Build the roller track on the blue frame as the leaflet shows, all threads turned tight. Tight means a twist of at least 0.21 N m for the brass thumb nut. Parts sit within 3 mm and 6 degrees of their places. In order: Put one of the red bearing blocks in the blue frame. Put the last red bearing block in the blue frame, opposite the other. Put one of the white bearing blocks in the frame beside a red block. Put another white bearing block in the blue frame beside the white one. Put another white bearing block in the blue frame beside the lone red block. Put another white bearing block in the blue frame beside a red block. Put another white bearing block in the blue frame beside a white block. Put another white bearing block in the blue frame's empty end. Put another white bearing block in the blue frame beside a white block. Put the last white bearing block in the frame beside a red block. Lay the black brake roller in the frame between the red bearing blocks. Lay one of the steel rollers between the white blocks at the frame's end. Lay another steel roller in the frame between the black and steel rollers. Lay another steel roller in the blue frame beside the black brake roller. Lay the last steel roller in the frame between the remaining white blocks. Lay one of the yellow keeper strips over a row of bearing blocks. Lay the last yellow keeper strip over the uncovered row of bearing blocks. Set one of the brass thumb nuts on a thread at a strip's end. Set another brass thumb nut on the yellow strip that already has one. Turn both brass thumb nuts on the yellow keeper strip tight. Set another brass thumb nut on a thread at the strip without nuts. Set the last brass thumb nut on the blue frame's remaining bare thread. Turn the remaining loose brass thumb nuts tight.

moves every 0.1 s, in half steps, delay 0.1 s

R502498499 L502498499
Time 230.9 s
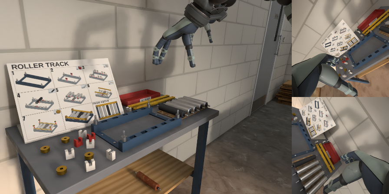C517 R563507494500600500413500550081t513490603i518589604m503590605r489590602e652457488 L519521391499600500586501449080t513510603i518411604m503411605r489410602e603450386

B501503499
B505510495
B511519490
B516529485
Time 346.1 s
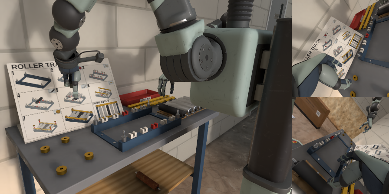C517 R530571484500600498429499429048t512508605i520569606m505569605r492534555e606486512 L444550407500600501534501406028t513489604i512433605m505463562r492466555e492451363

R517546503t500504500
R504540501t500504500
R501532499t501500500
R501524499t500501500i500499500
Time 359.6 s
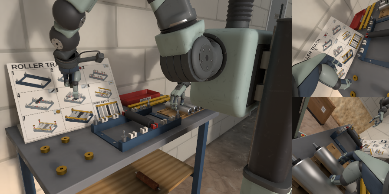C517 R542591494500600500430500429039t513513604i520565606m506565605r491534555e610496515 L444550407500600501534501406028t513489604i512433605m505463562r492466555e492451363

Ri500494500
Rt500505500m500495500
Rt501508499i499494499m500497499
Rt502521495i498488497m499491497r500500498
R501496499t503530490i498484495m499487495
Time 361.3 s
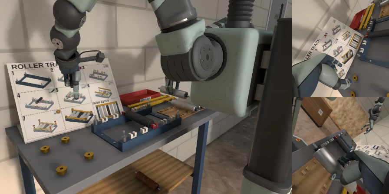C517 R529566481500600500430500429031t512516605i520560606m505560605r491535548e604482510 L444550407500600501534501406028t513489604i512433605m505463562r492466555e492451363

R412498409t501512498i499493499m500496499e384492489
R412498409e384498480
R412496409t501514497i499492498m500495498e385498470
R412496409t501513497e385500459
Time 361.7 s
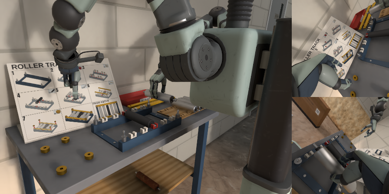C517 R510567461501600500430500429031t512516605i520560606m506560605r491536547e579480506 L443550407500600501534500406028t513489604i512433605m505463562r492466555e492451363

R412498409t501512497i500493498m499496498e391504450
R411498411500500500500t501513498e397510445
R412498412t502517496i499491498m499494498
R414498414t502521495i498489498m500492498
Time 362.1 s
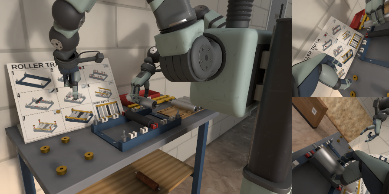C517 R493567445501600500430501429031t512516604i520560606m505560605r491536547e562481498 L443550406500600501534501406028t513489604i512433605m505463562r492466555e492451363

R418506415t502522494i498488497m500491497
R427516424t502521495
R449534446t502519495i499489497m500492498
R472544469m500493498
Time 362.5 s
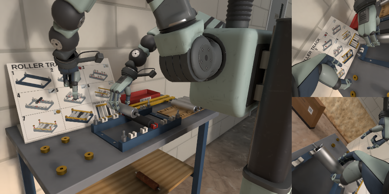C517 R476569427501600499430501429030t512517604i520560606m505560605r491536547e544485483 L443550406500600501534501406028t513489604i512433605m505463562r492466555e492451363

R490544490t502517496i499490498
R500538500
R503534503t502516496i499491498m499494498
R504526501
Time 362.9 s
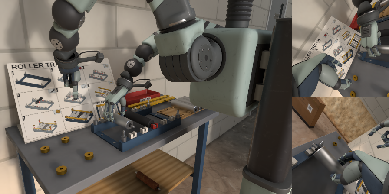C517 R473579425501600499430500429031t512517604i520560606m506560605r491536547e538492479 L443550407500600501534501406028t513489604i512433605m505463562r492466555e492450363

R503514500t501515497
R503502500
Rt501516496m500494498
Rt502517496
hold
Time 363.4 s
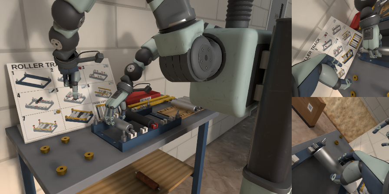C517 R473582425501600500430500429031t512517604i520560606m505560605r491536547e537494479 L443550406500600501534501406028t513489604i512433605m505463562r492466555e492451363

Ri499490498
hold
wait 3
R504496501
Rt501516497i499491498
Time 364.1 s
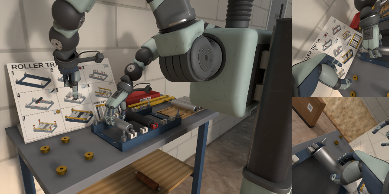C517 R473582425501600500430500429031t512517604i520560606m505560605r491536547e537494479 L443550406500600501534501406028t513489604i512433605m505463562r492466555e492451363

hold
Rt501515497
hold
Rt502514497i499492498m500495499
R503500500
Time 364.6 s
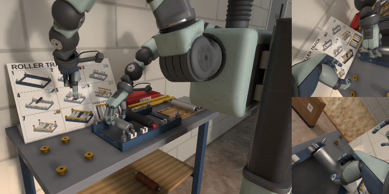C517 R474582425501600500430500429031t512517605i520560606m505560605r491536547e538494479 L443550406500600501534501406028t513489604i512433605m505463562r492466555e492451363

R501504499499502499500
R501510499
R501514499t501515497
R503516500499502501500
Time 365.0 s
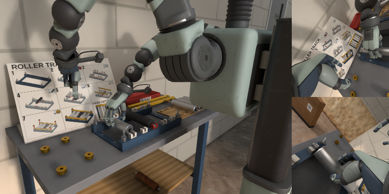C517 R473584425502600499429500429031t512517605i520560606m505560605r491536547e537495479 L443550406500600501534501406028t513489604i512433605m505463562r492466555e492451363

R503514500
R504508501500500500500
R501502501
hold
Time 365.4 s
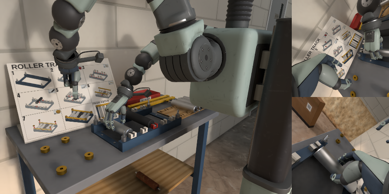C517 R473586425501600498429500430031t512517605i520560606m505561605r491536547e536498479 L443550407500600501534501406028t513489604i512433605m505463562r492466555e492451363

R503500500
Re500510506
hold
hold
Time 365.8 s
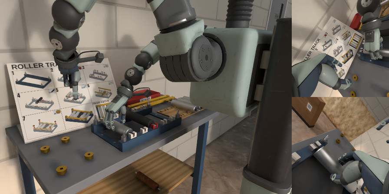C517 R473586425501600498429500430031t512517605i520560606m505560605r491536547e536498479 L443550406500600501534501406028t513489604i512433605m505463562r492466555e492451363

hold
R503502500t501510498i499494499m500496499
Rt500502500i500499500m500499500
Rt500499500i500501500m500501500
hold
R503500500t500499500i500501500m500501500
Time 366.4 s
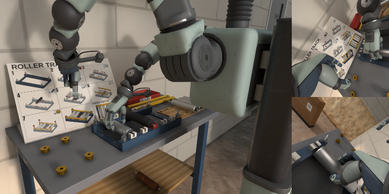C517 R473587425501600498429500430034t512515605i520561606m505562605r491536547e536499479 L443550406500600501534501406028t513489604i512433605m505463562r492466555e492451363

R503494500i500501500m500501500
R503484500t500496500i500504500m500504500
R503472500m500504500
R503460500t500498500i500504500r500499502
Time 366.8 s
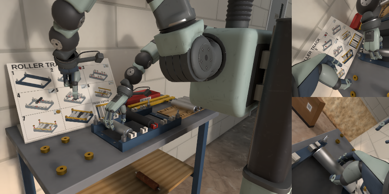C517 R473584425501600498429500430040t512512605i520564606m505565605r491536547e537497479 L443550406500600501534501406028t513489604i512433605m505463562r492466555e492451363

R503452500r500499504
R507450504t501501500i500501500r500499504
R514450511r500499505
R538454535r500499504
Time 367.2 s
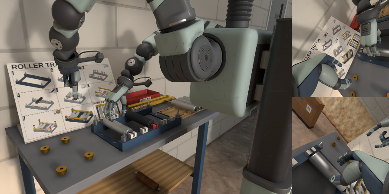C517 R474575425501600499429500430042t512512605i520566606m505566605r492535551e539492480 L443550406500600501534501406028t513489604i512433605m505463562r492466555e492451363

R562460559r500499504
R581476581
R590490588i500499500e582482574
R593498591e589492572
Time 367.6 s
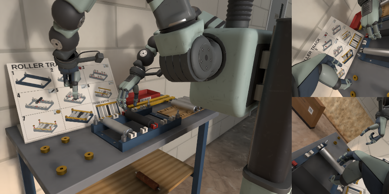C517 R489569441501600499429500430041t513512605i520566606m505566605r492534555e555483494 L443550407500600501534501406028t513489604i512433605m505463562r492466555e492451363

R593500591
R595500589500498500500
R595498589
R593498591
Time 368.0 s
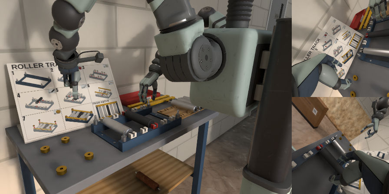C517 R509569461500600499429499429041t513512605i520565606m505566605r492534555e577481506 L443550406500600501534501406028t513489604i512433605m505463562r492466555e492451363

R593500591
R593500591503500500500e616514523
R592500592
R592500592
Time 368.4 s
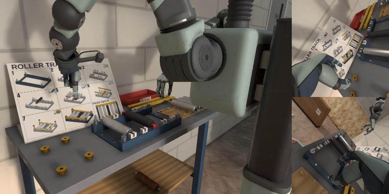C517 R526569478500600499429500429041t513512605i520565606m505566605r492534555e596482511 L443550407500600501534501406028t513489604i512433605m505463562r492466555e492451363

R590502591
R585512585
R575526575
R555548555501500499500
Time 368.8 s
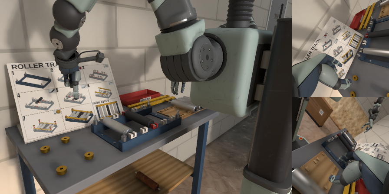C517 R544571496500600499429499429041t513512605i520565606m505566605r492534555e618487510 L444550407500600501534501406028t513489604i512433605m505463562r492466555e492451363

R534562534
R516556516
R504536504
R501516499
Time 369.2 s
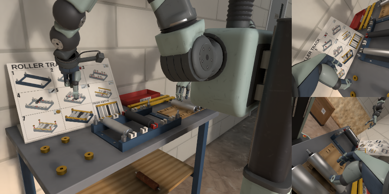C517 R550582503500600500429500429041t513512605i520565606m505566605r492534555e621492511 L444550407500600501534500406028t513489604i512433605m505463562r492466555e492451363

hold
hold
R501500499
hold
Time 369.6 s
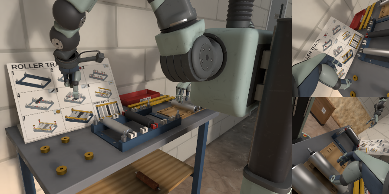C517 R550583503500600500429500429041t513512605i520565606m505566605r492534555e621493512 L444550407500600501534501406028t513489604i512433605m505463562r492466555e492451363

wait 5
R500498497
hold
R500498497
hold
hold
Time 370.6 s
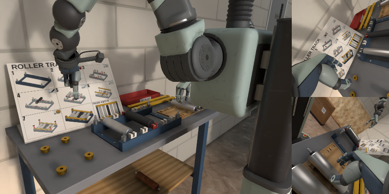C517 R550583503500600500429500429041t513512605i520565606m505566605r492534555e620493512 L444550407500600501534501406028t513489604i512433605m505463562r492466555e492451363

R506504500499498501500e504508501
R508512500e504516504
R507524501e496516507
R504532499
R501530499
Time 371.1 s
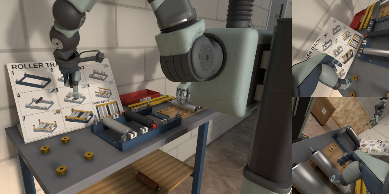C517 R551587503500600499430499428041t513512605i520565606m505566605r492534555e620496513 L444550407500600501534501406028t513489604i512433605m505463562r492466555e492451363

R501522499
hold
hold
hold
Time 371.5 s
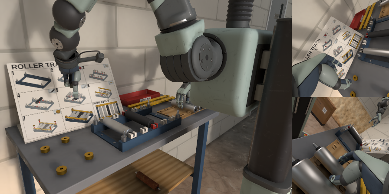C517 R551591503500600499430499429041t513512605i520565606m505566605r492534555e619497514 L444550407500600501534501406028t513489604i512433605m505463562r492466555e492451363

Rt500504500i500495500m500496500
Rt500505500i500494500m500495500
Rt500505500i500494500m500495500
Rt500502500m500495500
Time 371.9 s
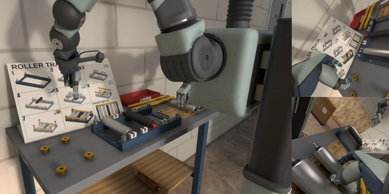C517 R551591503500600499430499429034t513515605i520561606m505562605r492534555e619497514 L444550407500600501534501406028t513489604i512433605m505463562r492466555e492451363

Rt501512497i499492498m500495498r500500499
Rt502524493i498487496m500490496r500500498
R501494499t502530490i498484495m499488495
R501482499t502527492i499486496m499489496r500500497
R500460497i499485496m499488496
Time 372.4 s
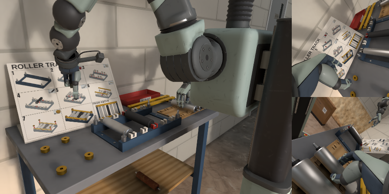C517 R551590503500600499430499429030t512517604i520560605m505560605r492534553e619496513 L444550407500600501534500406028t513489604i512433605m505463562r492466555e492451363

R500434497t503525492m500489496r500500498
R494414492t502522494i498487497m500490497r500500498
R483404480t502519495i498489497m500492497r500500498
R462418462t502517496i499490498m500493498r500500498
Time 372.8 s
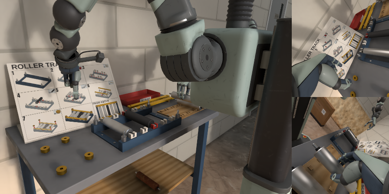C517 R550574501499600499430499429030t512517604i520560606m505560605r492534550e624490509 L444550407500600501534501406028t513489604i512433605m505463562r492466555e492451363

R441446441t502515497i499491498m500494498r500501498
R424472424t501514497r500501498
R417488416500500500500m500495498e411480510
R415494412t501513497i499492498r500501499e402484507
